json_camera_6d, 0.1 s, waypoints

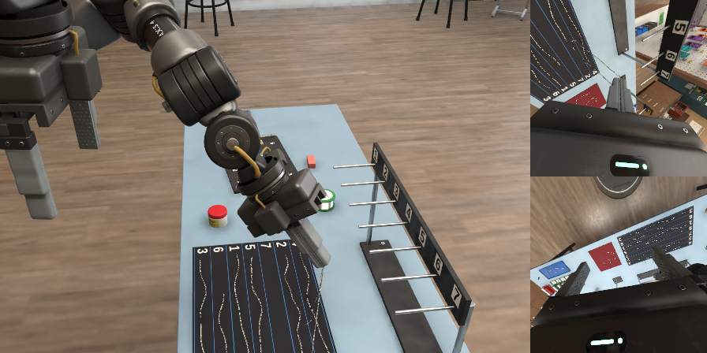R -189 -8 496, 1 84 55, 5 -55 83, 110. L 76 112 726, 57 78 24, 73 -36 -58, 0. Camera 1602, -1 -84 -55
{"right": {"position": [-0.189, -0.008, 0.496], "rotation": [-0.999, -0.017, 0.044, 0.046, -0.549, 0.835], "gripper": 0.110}, "left": {"position": [0.076, 0.112, 0.726], "rotation": [0.366, -0.506, 0.781, 0.733, -0.360, -0.577], "gripper": 0.000}}

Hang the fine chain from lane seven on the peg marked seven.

{"right": {"position": [-0.189, -0.008, 0.495], "rotation": [-0.999, -0.017, 0.044, 0.046, -0.549, 0.834], "gripper": 0.110}, "left": {"position": [0.102, 0.133, 0.693], "rotation": [0.376, -0.508, 0.775, 0.718, -0.370, -0.590], "gripper": 0.000}}
